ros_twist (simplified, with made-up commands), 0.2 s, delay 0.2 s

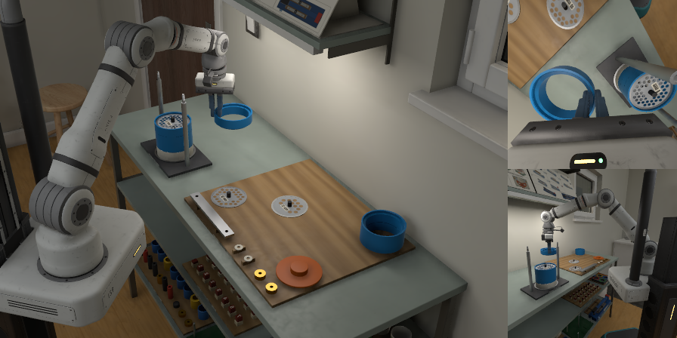R 231 617 182, 0 1 -100, -99 -16 0, 9. Base. Camera 764 -1030 1099, -20 81 -54, 97 25 0

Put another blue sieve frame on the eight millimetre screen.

twist: {linear: {x: -0.228, y: 0.029, z: 0.045}, angular: {x: 0.00, y: 0.00, z: 0.00}}
gripper: {position: 0.000}
cmd_vel: {linear: {x: 0.000, y: 0.000}, angular: {z: 0.00}}
